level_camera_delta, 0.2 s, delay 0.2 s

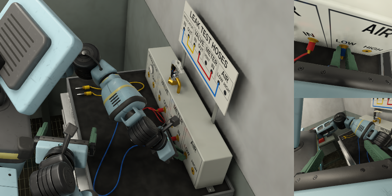R -129 729 663, 1 29 96, 100 5 -2, 110. L 206 1019 848, 68 71 19, 28 -1 -96, 13. Camera 1072, 6 67 74, 100 -9 0

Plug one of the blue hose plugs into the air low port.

R498500499500500500500 L498500499500500500518
